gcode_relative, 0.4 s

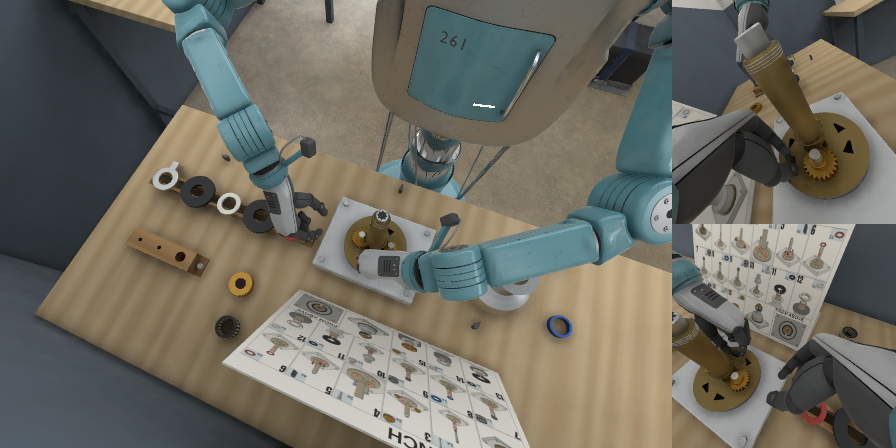R 442 -164 112, -35 47 -81, 93 11 -34, 12, tips 15 27 125, 15 66 125, 6 43 74. L 466 -32 58, -18 -5 -98, -32 95 1, 5, tips 15 -34 124, 15 -63 126, 7 -44 70. Base. Camera 643 -20 725, -32 -17 -93, -39 92 -4

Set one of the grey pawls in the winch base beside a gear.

T1 G91 G1 X-3.9 Y-13.1 Z-2.1 A-0.1 B-1.0 C4.0 S15.0
T1 M100 (thumb) -0.2 -1.7 0.0
T1 M100 (index) -0.3 2.7 0.0
T2 G91 G1 X0.0 Y0.0 Z0.0 A0.0 B0.0 C0.0 S1.4
T2 M100 (thumb) 0.4 1.9 0.3
T2 M100 (index) 0.0 -0.9 0.3
